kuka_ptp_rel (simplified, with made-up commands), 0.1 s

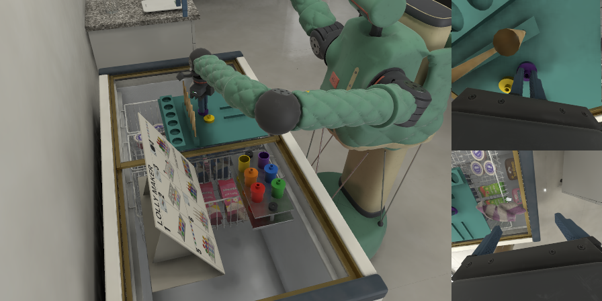R joints -11 117 24 104 119 -94 23, 632 -555 273, 0 0 -100, 0 -100 0, 110. L joints 107 13 -103 103 -76 78 -138, 660 -159 29, 0 0 -100, -70 -72 0, 13. Torso joints 475. Base. Camera 967 1026 906, -24 -70 -67, -95 32 0

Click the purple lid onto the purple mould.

L: PTP_REL {A1 0.23, A2 0.13, A3 0.27, A4 -0.02, A5 0.28, A6 0.31, A7 -0.12}
L: GRIP(0.0)
